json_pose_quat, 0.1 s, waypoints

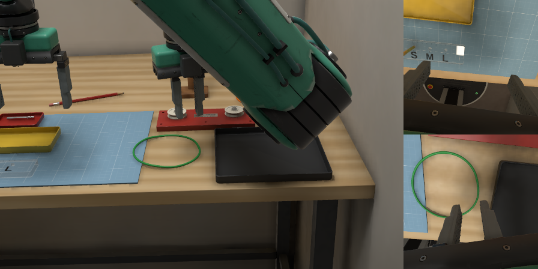R 566 -310 85, 0 -1 -100, 34 -94 1, 26. L 499 -50 133, 0 0 -100, 0 -100 0, 110. Camera -321 -423 476, 89 9 -44, 8 -100 -4
{"right": {"position": [0.566, -0.310, 0.085], "rotation": [0.004, 0.985, 0.175, 0.000], "gripper": 0.026}, "left": {"position": [0.499, -0.050, 0.133], "rotation": [0.001, -1.000, 0.000, 0.001], "gripper": 0.110}}

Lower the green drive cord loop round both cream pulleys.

{"right": {"position": [0.567, -0.310, 0.081], "rotation": [0.004, 0.986, 0.169, 0.000]}, "left": {"position": [0.499, -0.050, 0.128]}}
